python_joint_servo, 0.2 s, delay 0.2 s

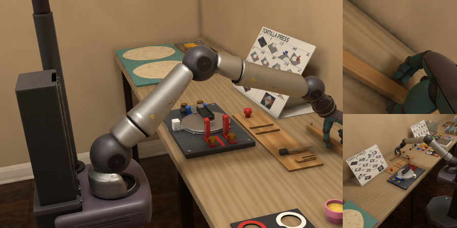R joints -9 54 -17 57 22 35 -12, 783 21 22, 0 0 -100, 100 0 0, 42, tips 15 18 124, 24 75 125, 6 75 125, -10 40 66, -22 39 60. Torso joints 580. Base. Camera -3 -1066 682, 20 90 -39, 97 -25 -7
arm.servo_j([-0.153, 0.935, -0.305, 0.997, 0.390, 0.604, -0.205])
arm.gripper.move(0.042)
arm.move_thumb(0.015, 0.018, 0.124)
arm.move_index(0.024, 0.075, 0.125)
arm.move_middle(0.006, 0.075, 0.125)
arm.move_ring(-0.010, 0.040, 0.066)
arm.move_little(-0.022, 0.039, 0.060)
torso.move(0.580)
base.move(0.000, 0.000, 0.000)

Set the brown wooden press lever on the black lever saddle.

arm.servo_j([-0.153, 0.936, -0.305, 0.996, 0.390, 0.604, -0.204])
arm.gripper.move(0.028)
arm.move_thumb(0.015, 0.026, 0.124)
arm.move_index(0.024, 0.066, 0.125)
arm.move_middle(0.006, 0.067, 0.125)
arm.move_ring(-0.010, 0.039, 0.066)
arm.move_little(-0.021, 0.039, 0.060)
